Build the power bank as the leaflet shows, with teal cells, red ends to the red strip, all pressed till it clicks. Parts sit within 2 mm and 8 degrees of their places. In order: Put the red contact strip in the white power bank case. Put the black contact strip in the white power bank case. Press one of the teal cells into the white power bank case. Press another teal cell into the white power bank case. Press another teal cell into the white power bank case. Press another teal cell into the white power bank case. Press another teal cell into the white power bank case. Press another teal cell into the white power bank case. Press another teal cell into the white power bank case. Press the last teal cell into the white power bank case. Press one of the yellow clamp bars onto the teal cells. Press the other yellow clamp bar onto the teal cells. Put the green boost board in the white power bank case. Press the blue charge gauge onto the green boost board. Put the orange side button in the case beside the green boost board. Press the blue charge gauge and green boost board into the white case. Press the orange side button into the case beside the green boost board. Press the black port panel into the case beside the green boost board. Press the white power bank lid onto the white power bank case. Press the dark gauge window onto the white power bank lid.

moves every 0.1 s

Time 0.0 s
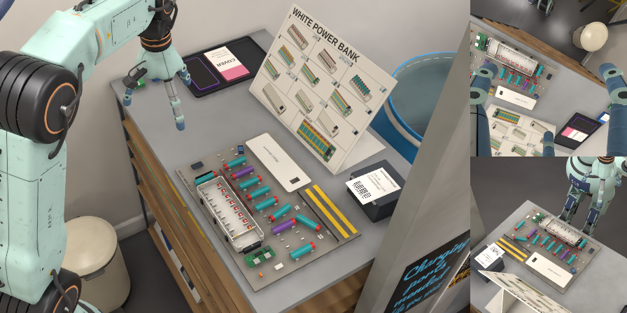C548 R458682454500600499452500588142t500418647i571541647m429541647e429607372

hold
B505502500
B515508500
B526514500
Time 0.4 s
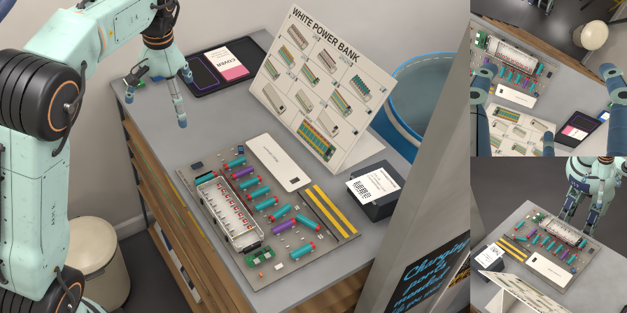C548 R460682456500600500452500588142t500418647i571541647m429541647e431607375

B529515500
B522511500
hold
hold
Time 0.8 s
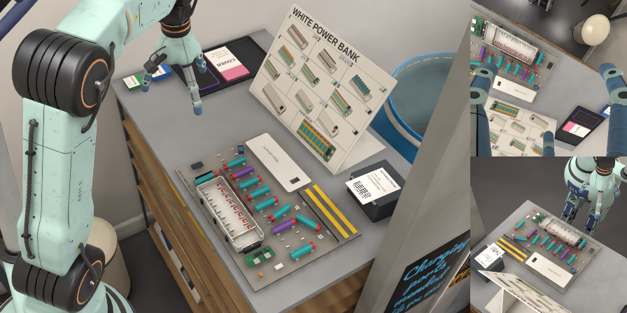C548 R465682465500600499452501588142t500418647i571541647m429541647e437607384

hold
hold
hold
hold
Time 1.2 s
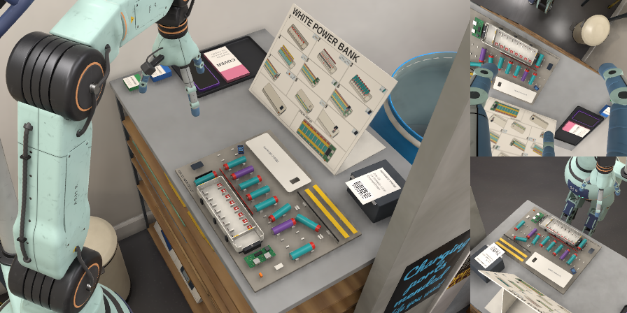C548 R465682464500600499452500588142t500418647i571541647m429541647e437607383

hold
R500502499500502500500t500503500i497498500m503498500
R502505500500504499500t500512500i490494500m510494500
R503508501501505499500i490494500m510494500
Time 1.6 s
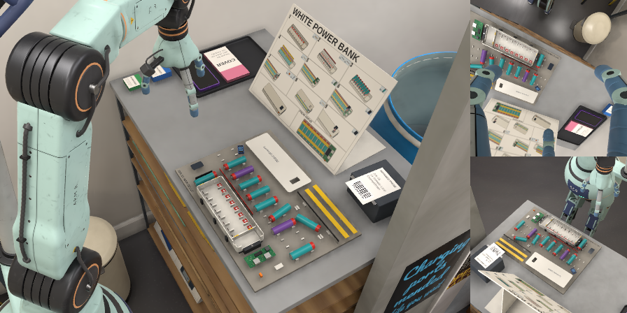C548 R465684464501600500455501589131t500426647i564537647m436537647e437607383

R503510500501506499500t500510499i491495499m509495499
R504512500501508499500t500506500i491495500m509495500
R505513500501509499500t500505500i490495500m510495500
R506516500501510499500t500505500i490494500m510494500
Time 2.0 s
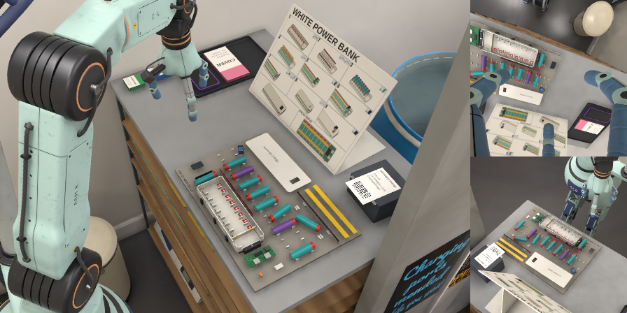C548 R467689464502600501466500594107t500435647i552530647m448530647e437607383

R506517500501512498500t500507500i490494500m510494500
R507518500501513498500t500508500i490494500m510494500
R507518501502513499500t500508500i490494500m510494500
R506519501502512499500t500508500i490494500m510494500
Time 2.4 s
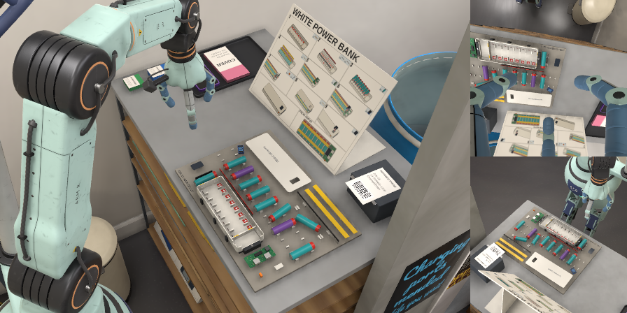C548 R470697464504600502485498599082t500445647i540523647m460523647e438608385

R506518500502512498500t500509500i490494500m510494500
R506518500502512498500t500509500i489494500m511494500
R506518500502512499500t500511500i489494500m511494500
R507519500502513499500t500512500i489494500m511494500
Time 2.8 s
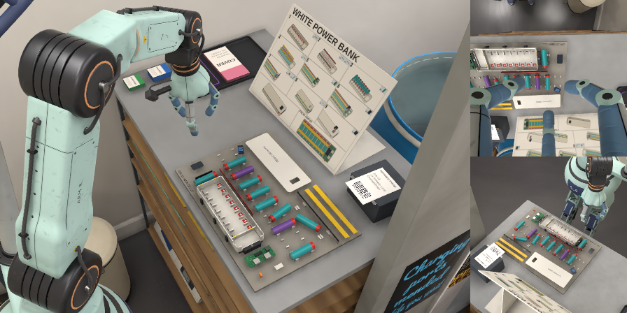C548 R473705464507600504503496600055t500457647i527516647m473516647e439609387

R507518501502513498500t500512500i489494500m511494500
R506518500502512499500t500512500i489493500m511493500
R506518500502512499500t500513500i490494500m511494500
R506518500502512499500t500513500i494497500m506497500
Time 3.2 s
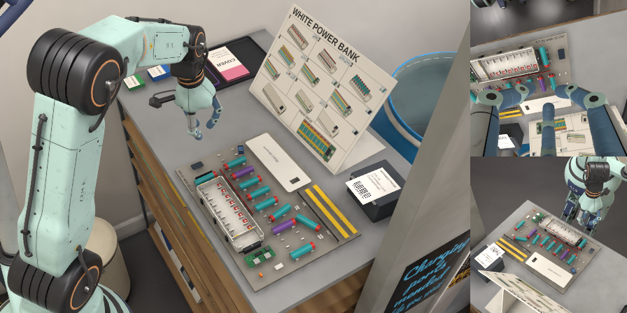C548 R476713465510599505522493597025t500474647i515509647m485509647e441610389

R506519500503512499500t500513499i496498499m504498499
R507518501503513499500t500504498i493496497m507496497
R507518500503513498500t500514493i479488487m521488487
R506518500502512499500t500503499i496497498m504497498
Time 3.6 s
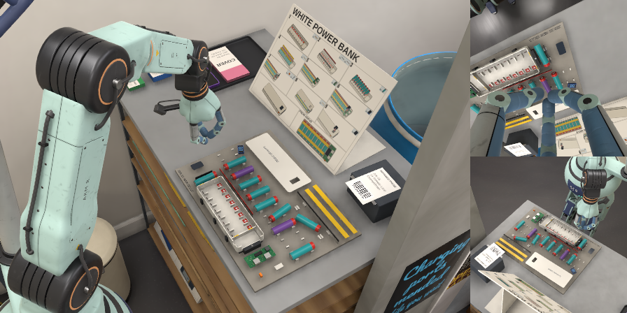C548 R478721465512599507540489591000t500487643i506502643m494501643e443612392

R506518500503512499500t500513494i486492490m514492490
R506518500503512499500t500497504i506506504m494506504
R506518500503512499500t500493503i505505503m495505503
R507519501503512499500t500496502i502503501m498503501
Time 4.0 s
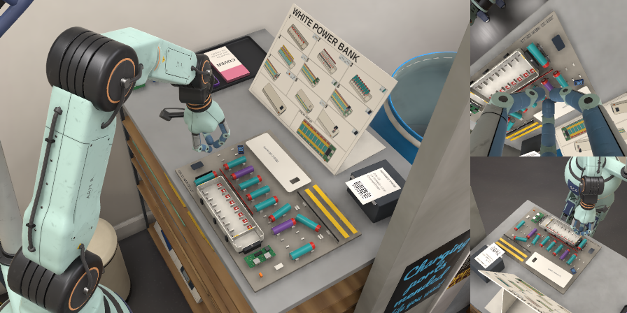C548 R481729465515598509556484581009t500484646i510505645m491505645e445614396

R507519501503512499500t500500501i503502501m497502501
R506518500503512499500
R506518500503512499500m497502502
R506518500504512500500i501501501
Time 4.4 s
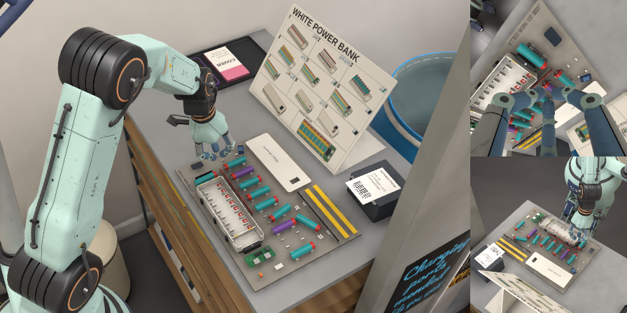C548 R484737465518598510570481569011t500486646i511506646m488507646e447617400

R507518500504512500500
R506518500503512499500
R505518500503511499500
R504516500503509500500
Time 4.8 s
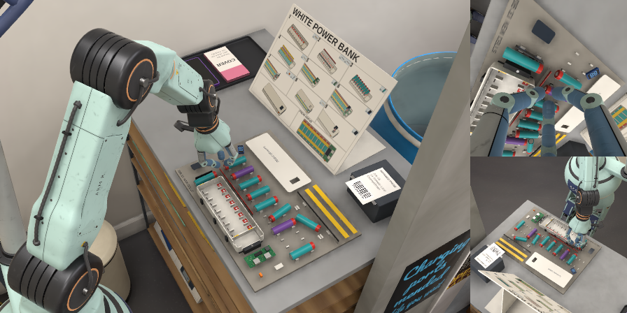C548 R487745465520597511580477555012t500486646i512507646m488507647e450620403

R504514500502506500500
R503512500501504500500
R502510500501503500500
R501507500501502499500
